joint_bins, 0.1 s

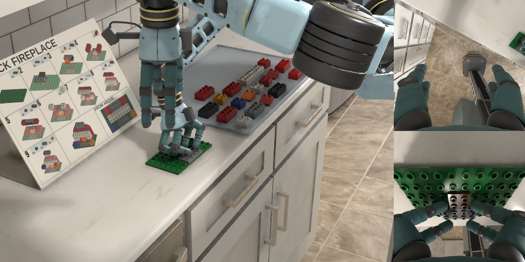R joints 73 25 -108 68 -77 68 -25, 460 -122 923, -28 14 -95, -45 -90 0, 31, tips 19 -24 108, 19 23 108, -19 19 109, -19 -18 109. L joints 125 61 -109 103 109 -98 130, 452 291 1274, 0 0 -100, 0 -100 0, 112, tips 19 66 131, 19 -66 131, -19 -66 131, -19 66 131. Torso joints 874. Base. Camera 315 1206 1726, 8 -87 -48, -100 -8 -1

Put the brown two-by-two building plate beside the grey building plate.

129 129 128 130 128 128 129 73 128 127 128 128 128 128 128 128 128 128 128 128 128 128 128 128 128 128 128 255 128 128 128 128 128 128 128 128 128 128 128 128 128 128 128 128
